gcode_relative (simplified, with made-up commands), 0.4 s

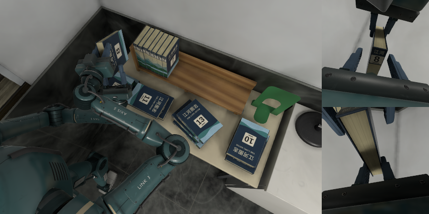R 527 61 1182, 89 42 -16, -44 89 -15, 27. L 503 37 1100, 59 41 70, 44 -88 14, 62. Base. Camera 262 -359 1695, 30 24 -92, 49 -87 -7

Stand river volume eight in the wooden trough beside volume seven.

T1 G91 G1 X0.0 Y0.0 Z0.0 A0.0 B0.0 C0.0 S0.8
T2 G91 G1 X0.5 Y0.2 Z0.2 A-0.1 B0.2 C0.0 S21.8
